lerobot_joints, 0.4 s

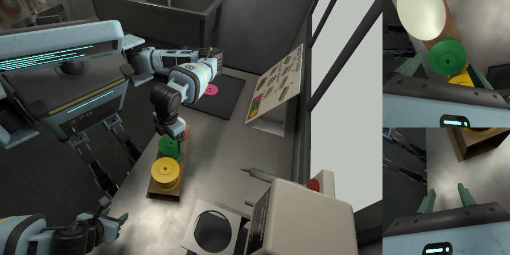R joints 128 41 -103 90 -50 74 -83, 508 -144 72, -31 49 -82, 84 54 0, 55. L joints 132 37 -85 115 -78 97 -12, 444 140 153, 0 1 -100, 100 -1 0, 110. Torso joints 332. Base. Camera 801 -117 751, -45 46 -77, 69 73 3
{"right_j1.pos": 128.2, "right_j2.pos": 41.3, "right_j3.pos": -102.7, "right_j4.pos": 89.8, "right_j5.pos": -49.9, "right_j6.pos": 74.2, "right_j7.pos": -82.9, "right_grip.pos": 50, "left_j1.pos": 132.4, "left_j2.pos": 37.4, "left_j3.pos": -84.6, "left_j4.pos": 114.8, "left_j5.pos": -77.9, "left_j6.pos": 97.5, "left_j7.pos": -11.8, "left_grip.pos": 100, "t1.pos": 332.2, "forward.pos": 0.0, "left.pos": 0.0, "turn_left.pos": 0.0}

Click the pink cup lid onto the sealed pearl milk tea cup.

{"right_j1.pos": 128.3, "right_j2.pos": 41.4, "right_j3.pos": -102.7, "right_j4.pos": 89.9, "right_j5.pos": -49.9, "right_j6.pos": 74.2, "right_j7.pos": -82.8, "right_grip.pos": 50, "left_j1.pos": 134.8, "left_j2.pos": 53.0, "left_j3.pos": -82.8, "left_j4.pos": 124.6, "left_j5.pos": -73.9, "left_j6.pos": 99.9, "left_j7.pos": -17.4, "left_grip.pos": 100, "t1.pos": 331.5, "forward.pos": -0.1, "left.pos": 0.0, "turn_left.pos": 0.0}
